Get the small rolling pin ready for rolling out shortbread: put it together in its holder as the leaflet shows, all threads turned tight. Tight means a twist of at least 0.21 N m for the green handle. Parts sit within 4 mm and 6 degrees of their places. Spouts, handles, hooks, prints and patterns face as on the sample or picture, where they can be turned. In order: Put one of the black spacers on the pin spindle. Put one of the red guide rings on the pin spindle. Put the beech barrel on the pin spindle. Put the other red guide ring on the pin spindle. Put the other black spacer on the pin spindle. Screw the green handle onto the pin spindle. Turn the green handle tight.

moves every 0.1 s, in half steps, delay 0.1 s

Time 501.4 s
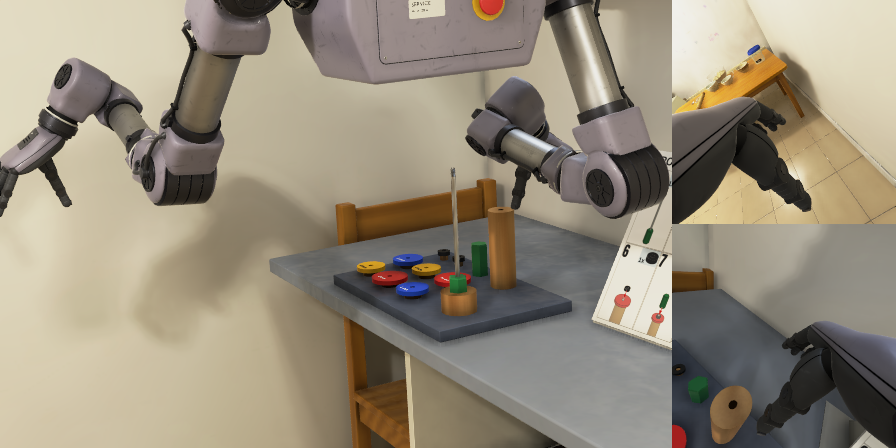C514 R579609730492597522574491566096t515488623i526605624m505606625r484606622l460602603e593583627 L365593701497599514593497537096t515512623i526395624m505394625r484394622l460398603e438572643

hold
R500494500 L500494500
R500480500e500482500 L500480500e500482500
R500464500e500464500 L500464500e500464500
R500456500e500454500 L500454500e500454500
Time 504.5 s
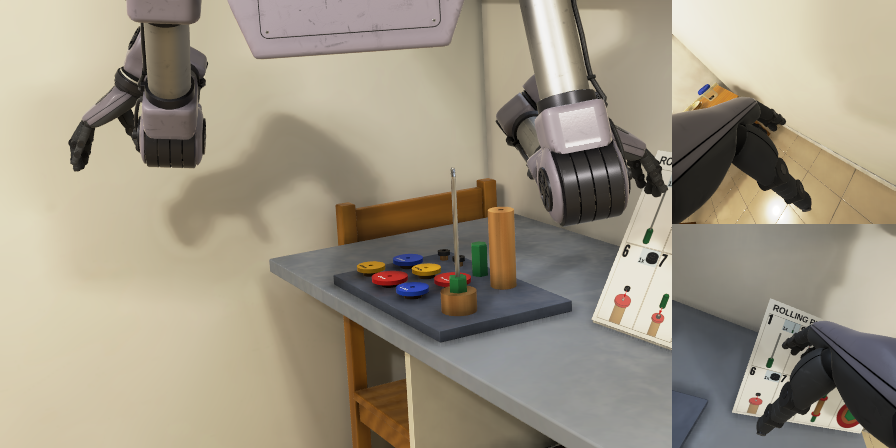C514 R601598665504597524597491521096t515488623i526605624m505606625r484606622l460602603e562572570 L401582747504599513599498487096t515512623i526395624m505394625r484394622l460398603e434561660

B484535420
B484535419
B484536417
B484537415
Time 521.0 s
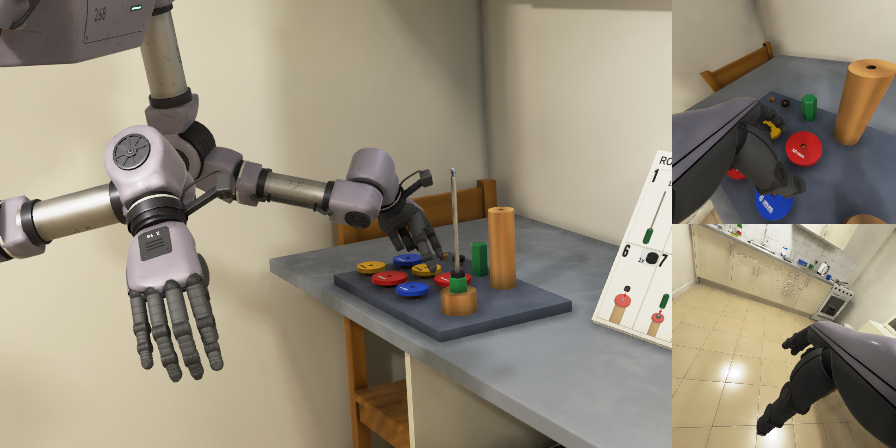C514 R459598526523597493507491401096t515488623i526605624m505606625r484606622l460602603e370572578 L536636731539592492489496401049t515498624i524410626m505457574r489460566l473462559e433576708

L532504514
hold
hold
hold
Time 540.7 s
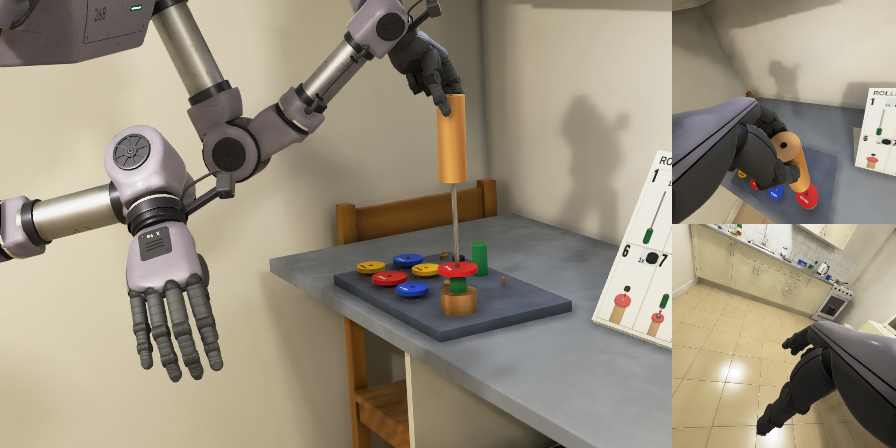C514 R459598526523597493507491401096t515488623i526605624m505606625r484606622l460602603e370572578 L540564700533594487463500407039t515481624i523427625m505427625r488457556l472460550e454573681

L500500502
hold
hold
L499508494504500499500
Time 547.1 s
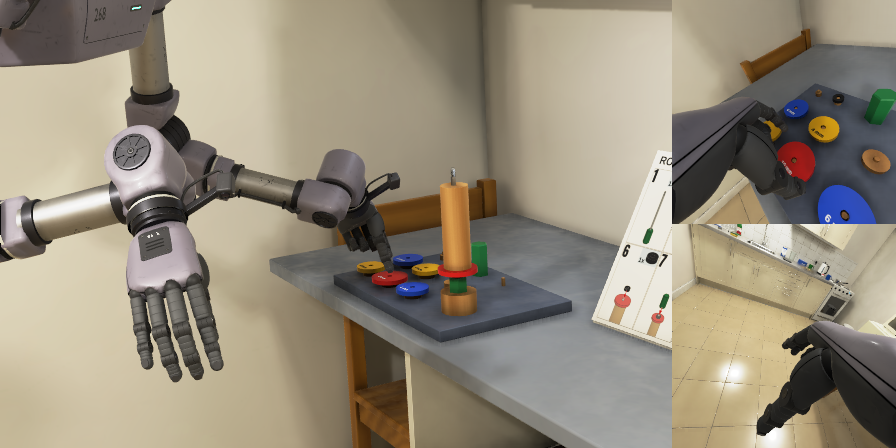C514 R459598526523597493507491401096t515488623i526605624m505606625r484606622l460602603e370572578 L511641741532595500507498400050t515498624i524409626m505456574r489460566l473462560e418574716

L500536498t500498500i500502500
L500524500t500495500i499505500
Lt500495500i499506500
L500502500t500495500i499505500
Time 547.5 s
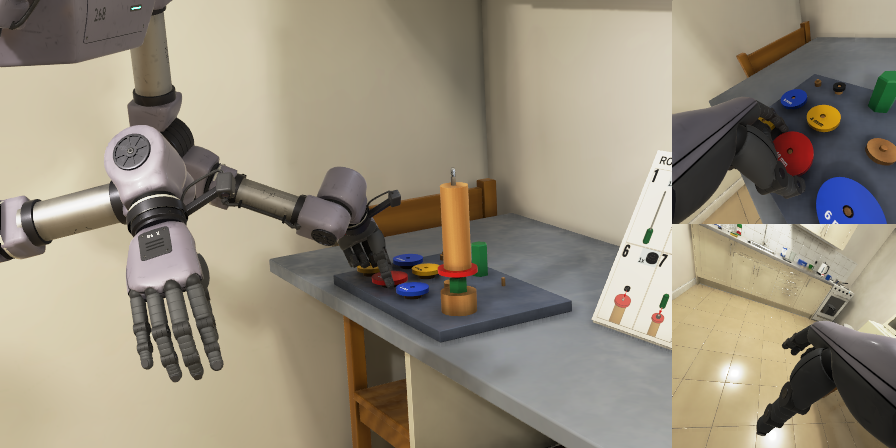C514 R459598526523597493507491401096t515488623i526605624m505606625r484606622l460602603e370572578 L511645741532595500507498400043t515493624i524415626m505456574r489460566l473462560e420575714

Lt500496500i499505500
Lt500501500i500501500
Lt500496500i499505500m500500499r500500499l500500499
Lt500491500i499509500m500500497r500500497l500500497
Lt500489500i499510500
Lt501489500i499510499m500500497r500500497l500500497
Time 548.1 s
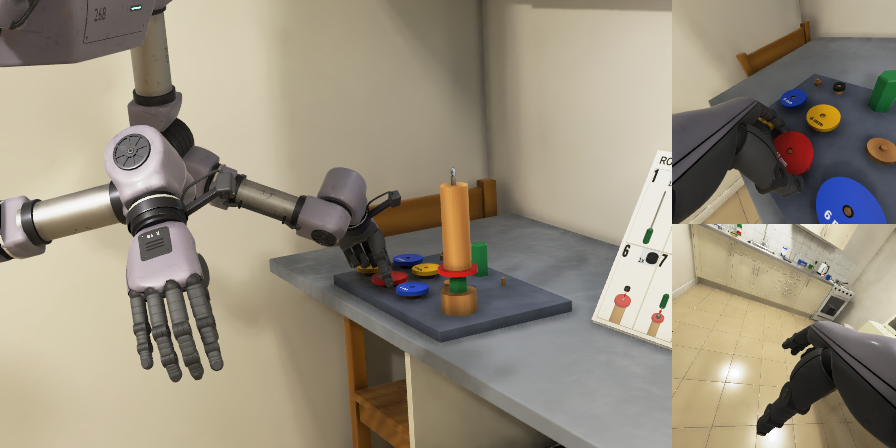C514 R459598526523597493507491401096t515488623i526605624m505606625r484606622l460602603e370572578 L511645741532595500508498400041t514492624i524417626m505456572r489460564l473462558e420575714

Lm500500497r500500497l500500498
L500498500m500500497l500500498
L500482500m500500497r500500497l500500498
L502462500
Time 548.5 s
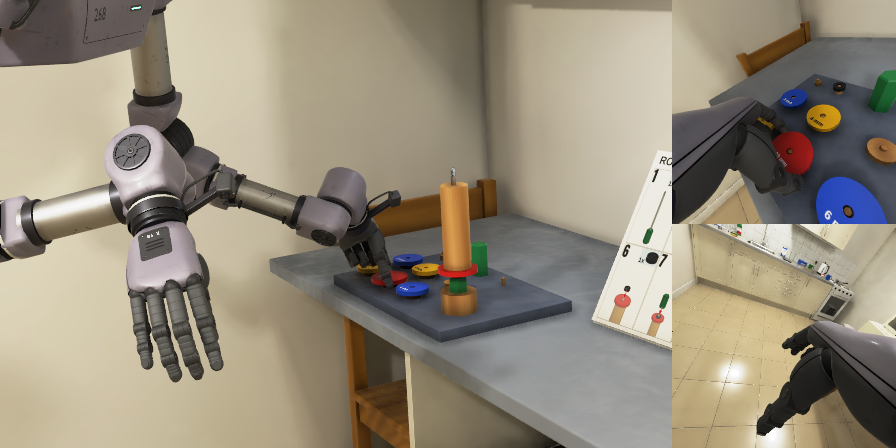C514 R459598526523597493507491401096t515488623i526605624m505606625r484606622l460602603e370572578 L511644741532595500508498400040t514492624i524417626m505456568r489460561l473462555e419575714

L505438493500502500500m500500497r500499497l500499498
L509420484500504500500
L514410470500508500500t502489500m500500497r500499498l500499498
L520402459500512500500
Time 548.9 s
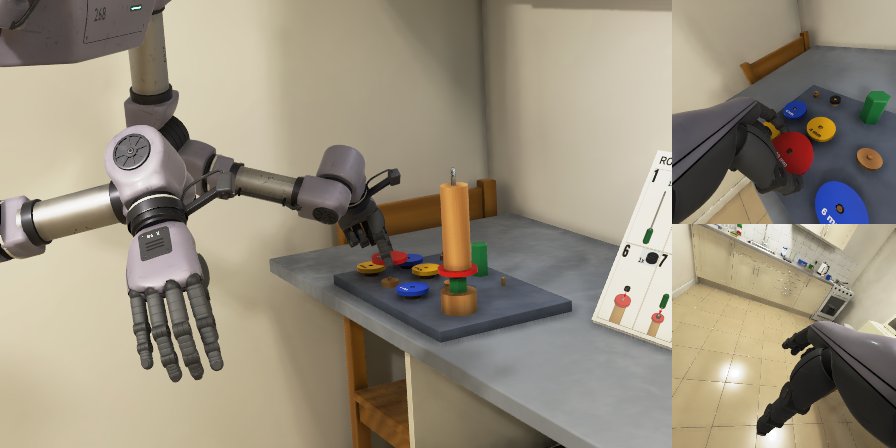C514 R459598526523597493507491401096t515488623i526605624m505606625r484606622l460602603e370572578 L513628738532595499504498400040t514492624i524417625m505456565r488459558l473461553e417574716

L522404450500514500500m500499498r500499498l500499498
L524406448500514500500
L525412444500514500500
L530412439500516500500
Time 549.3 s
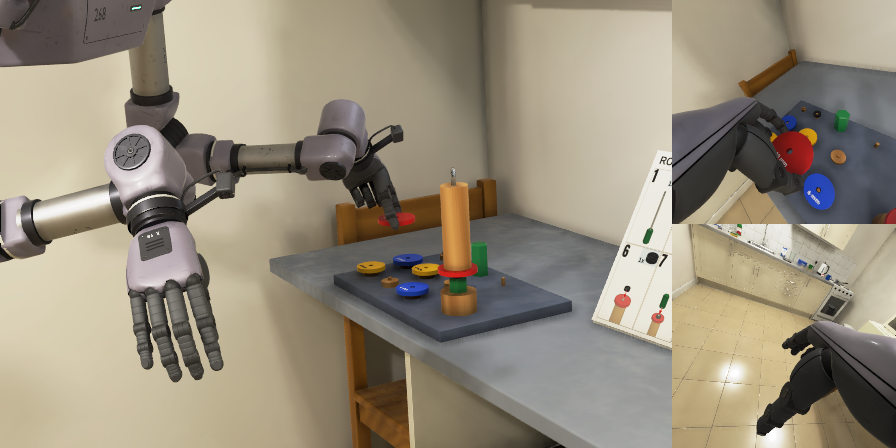C514 R459598526523597493507491401096t515488623i526605624m505606625r484606622l460602603e370572578 L517610728532595496496498400041t515492625i524417625m505455563r488458556l472461551e420576711

L531420434498518500500
L533422432500518500500
L533430432500518500500
L531438434500518500500
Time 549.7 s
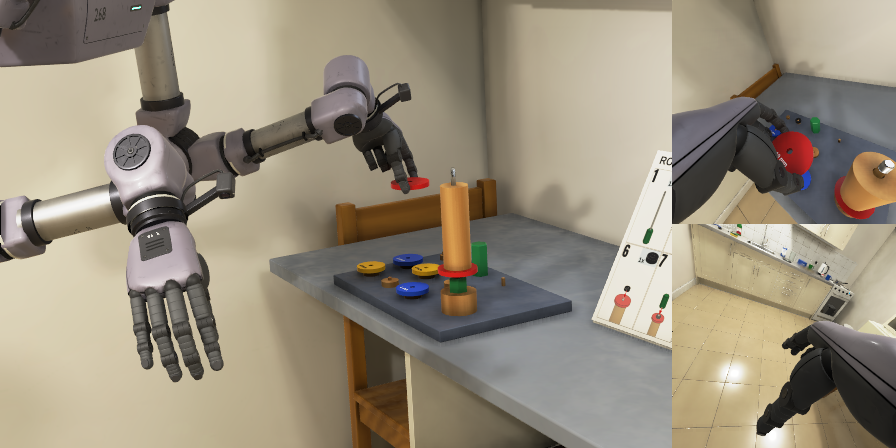C514 R459598526523597493507491401096t515488623i526605624m505606625r484606622l460602603e370572578 L524593714531595492483498402041t515492625i524417625m505455563r488458556l472460551e430578695

L524452448500514500500
L516468462500510500500
L508486482
L503496495
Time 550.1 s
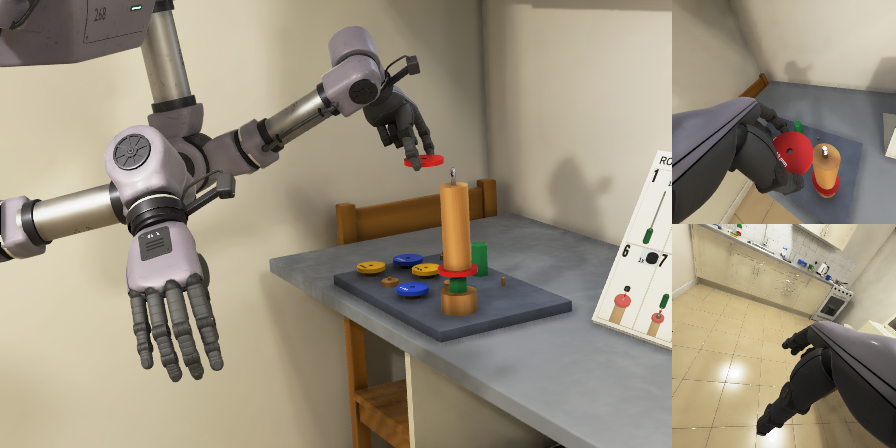C514 R459598526523597493507491401096t515488623i526605624m505606625r484606622l460602603e370572578 L528584704530595489474498404041t515492625i524417625m505455563r488458556l472460551e435578684

hold
L500500500
hold
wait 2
L523500491498502500500
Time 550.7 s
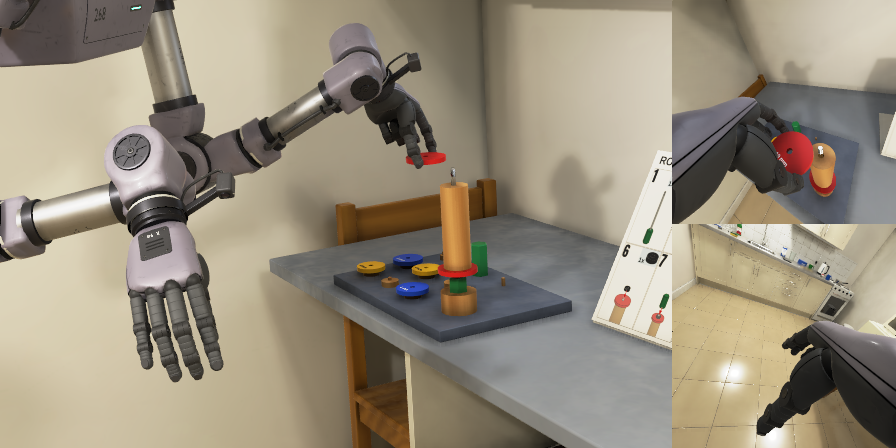C514 R459598526523597493507491401096t515488623i526605624m505606625r484606622l460602603e370572578 L528584704530595489474498404041t515492625i524417625m505455563r488458556l472460551e436578684

L543502483
L551502479
L541504481
L526508488
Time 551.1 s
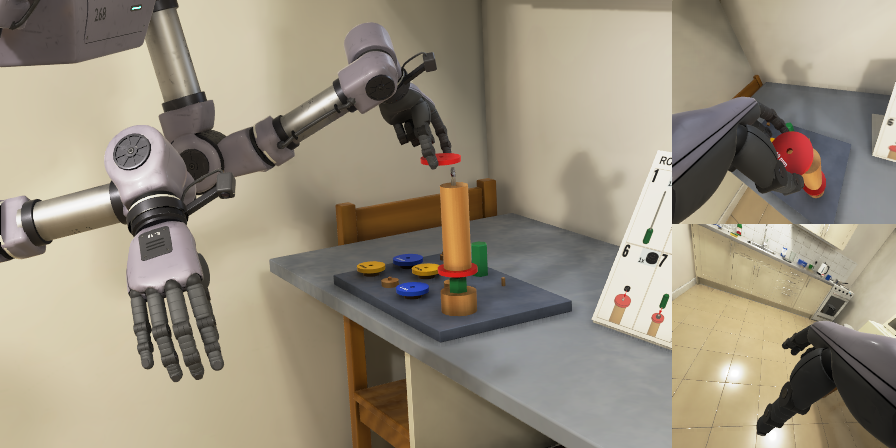C514 R459598526523597493507491401096t515488623i526605624m505606625r484606622l460602603e370572578 L537585700530595488473497404041t515492625i524417625m505455563r488458556l472460551e443576681

L511512496
L502514500498500500500
L500512502
L500508502496500501500
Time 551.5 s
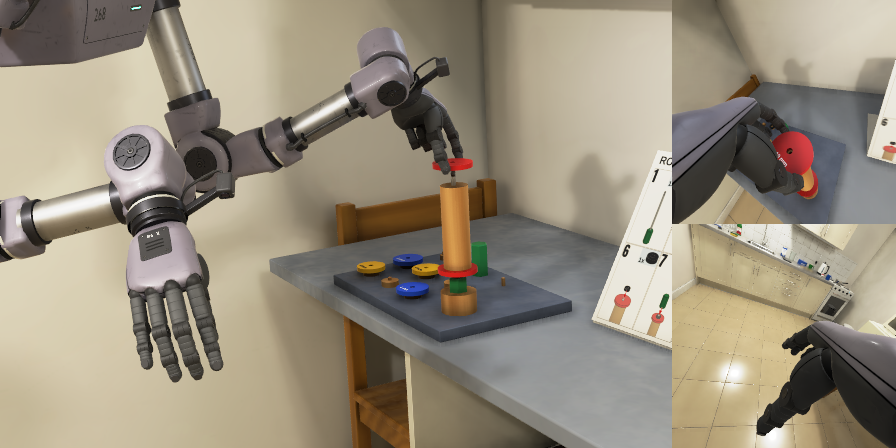C514 R459598526523597493507491401096t515488623i526605624m505606625r484606622l460602603e370572578 L539587699530595488473496404041t515492625i524417625m505455563r488458556l472460551e444576682

L500506502496500501500
L500504502496500501500
L500502502496500501500
L500502502496500503500
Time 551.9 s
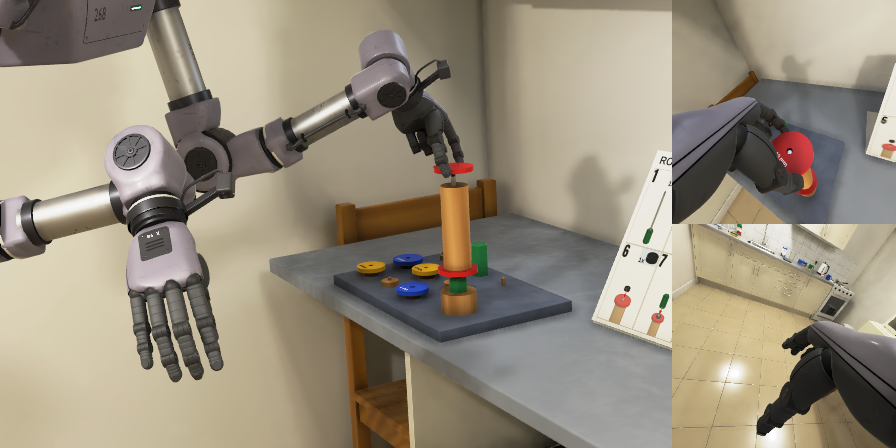C514 R459598526523597493507491401096t515488623i526605624m505606625r484606622l460602603e370572578 L539588700529594485473493404041t515492625i524417625m505455563r488458556l472460551e444576684

L500502502495500503500
L500502502
L500502502496500501500
L500508502
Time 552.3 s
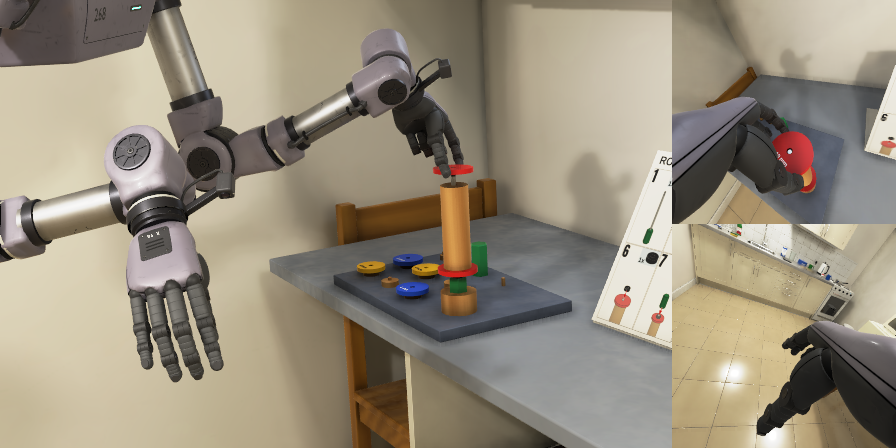C514 R459598526523597493507491401096t515488623i526605624m505606625r484606622l460602603e370572578 L539589700528594482473490404041t515492625i524417625m505455563r488458556l472460551e445576685

L500510502
L500512500
L500510498
L500508498504500499500
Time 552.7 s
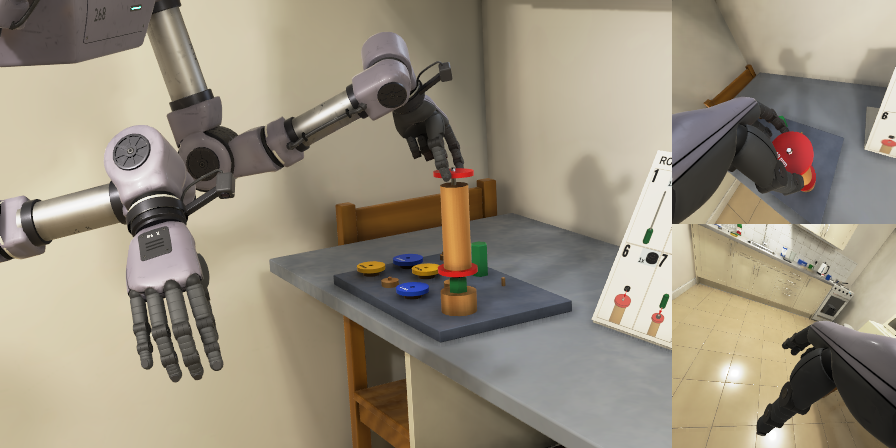C514 R459598526523597493507491401096t515488623i526605624m505606625r484606622l460602603e370572578 L539591700528594481473489404041t515492625i524417625m505455563r488458556l472460551e444576686

L500508498505500497500
L500506498505500497500
L498506498505500497500
L499506496506500499500
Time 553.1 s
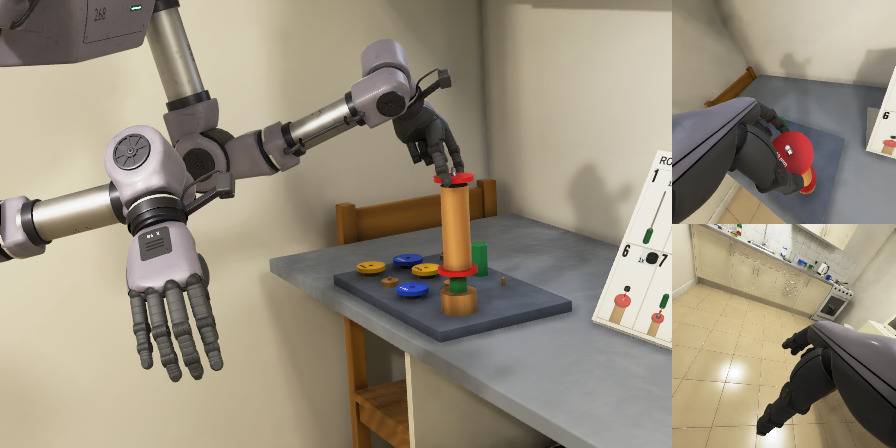C514 R459598526523597493507491401096t515488623i526605624m505606625r484606622l460602603e370572578 L539592700530594485473493404041t515492625i524417625m505455563r488458556l472460551e442576684

L499506496506500499500t501492500i499507500r500499500l500499500
L500504498t501497500i500502500r500499500
L500504500t500501500i500499500r500501500l500501500
Lr500501500l500501500
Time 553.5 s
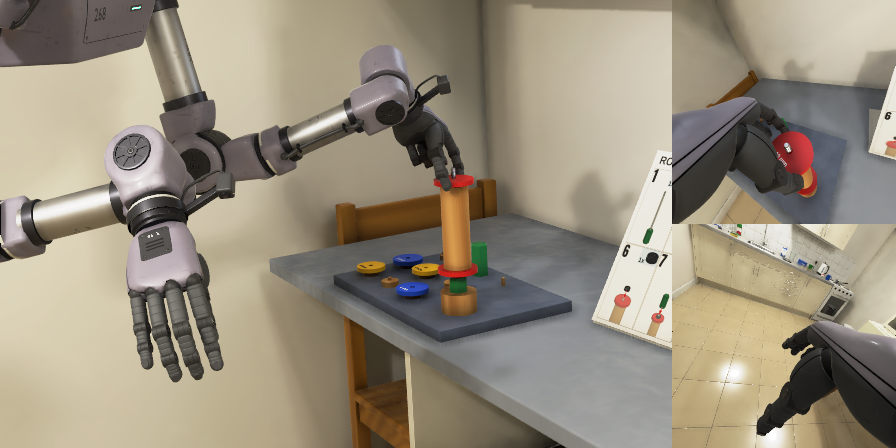C514 R459598526523597493507491401096t515488623i526605624m505606625r484606622l460602603e370572578 L539593699530595488473496404042t515492625i524416626m505455563r488457556l472460551e441577682

Lt500501500
L500500500t500501500i500499500
Lt500503500i500497500
Lt500504500i500496500
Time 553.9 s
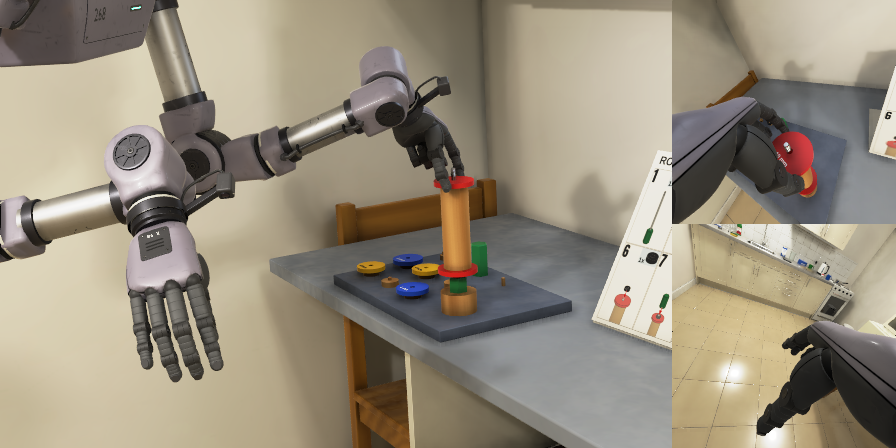C514 R459598526523597493507491401096t515488623i526605624m505606625r484606622l460602603e370572578 L539594699530595488473496404044t515494625i524415626m505455563r488458556l472461551e441577682

Li500495500m500501503r500501503l500501502
L489496504t500503500m500501506r500501505l500501504
L470488512t500503500i500496500m500500506r500502506l500501506
L455496530500498500500t501498500i500505500m500500508r500501508l500501507
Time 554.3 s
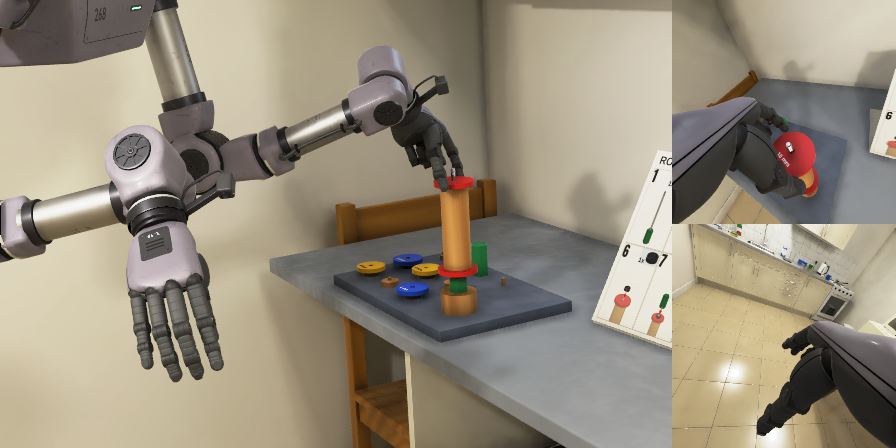C514 R459598526523597493507491401096t515488623i526605624m505606625r484606622l460602603e370572578 L535592701530594488473496404052t514499625i525409626m505456569r489460561l473462556e439577683

L453518551500496500500t500493500i499509500
L463544569500494500500t501490500i499512500
L478562578500492500500t500490500i499511500
L491568582500492500500t500490500i499511500
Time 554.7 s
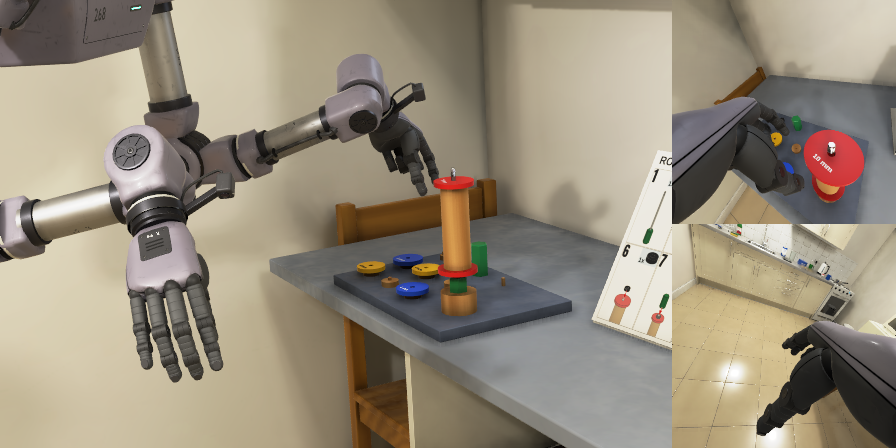C514 R459598526523597493507491401096t515488623i526605624m505606625r484606622l460602603e370572578 L529600713531594489477496403036t515490625i523421626m505456574r489460566l473463560e429578699

L501568584500490500500t500491500i500505500
L512566587500490500500t500492500i500505500
L521562588500490500500t500497500i500501500
L528556584502490500500t500499499i499507499m500500499r500500499l500500499
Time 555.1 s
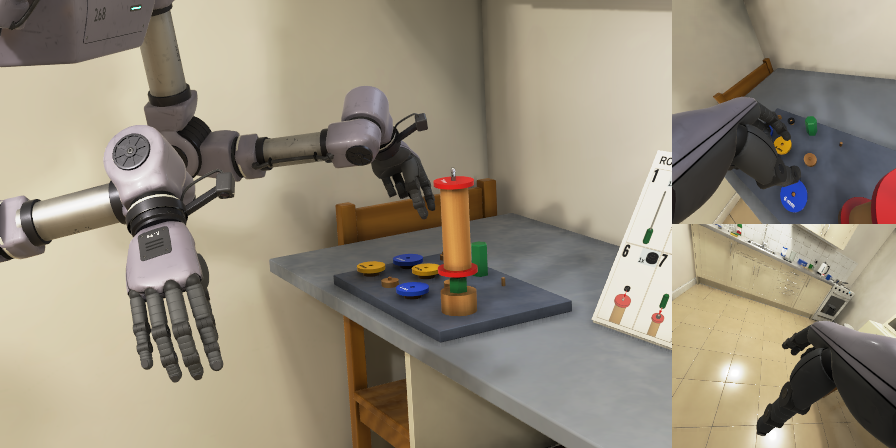C514 R459598526523597493507491401096t515488623i526605624m505606625r484606622l460602603e370572578 L531616734531595491484496401023t515480625i523429626m505456574r489460566l473463560e429574716

L534556585502488500500i500502500m500501500r500499500l500500499
L539552586500488500500t500496500m500500501r500500501l500499500
L540552585500490500500t500496500i500502500m500501500r500500499l500499500
L540550582500490498500t500500501i500499500m500499500r500501500l500500501
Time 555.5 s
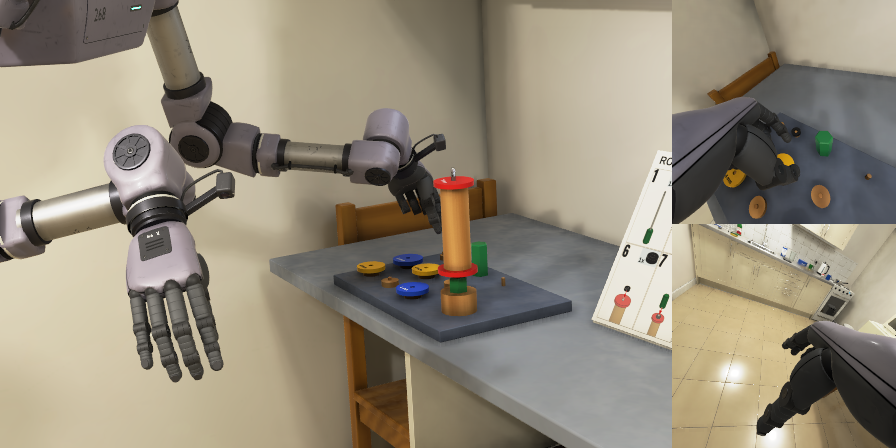C514 R459598526523597493507491401096t515488623i526605624m505606625r484606622l460602603e370572578 L538626750532595493491496400019t515478624i522431626m505457574r489460566l473462559e439571724

L539550578500490498500t500501500
L532540567502492500500t500499500
L524530548502494500500
L514518528m500501500
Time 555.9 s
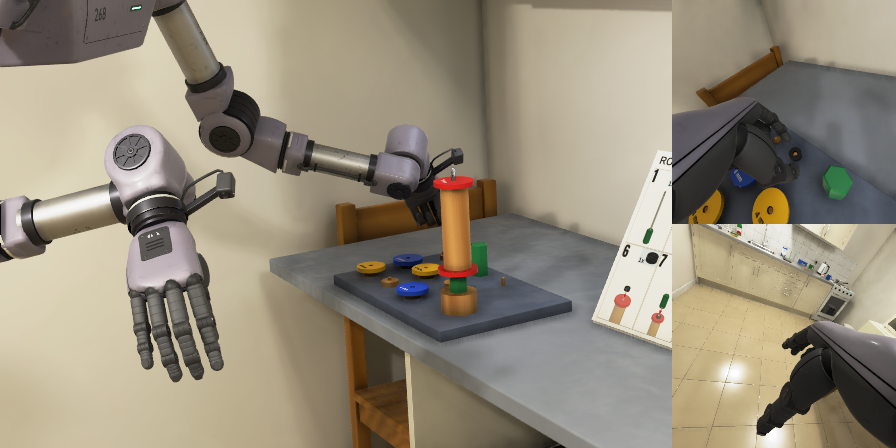C514 R459598526523597493507491401096t515488623i526605624m505606625r484606622l460602603e370572578 L545635765533594495498496400019t515477624i523430626m505456574r489460566l473462560e451568724

L506506511
hold
L502500498
hold
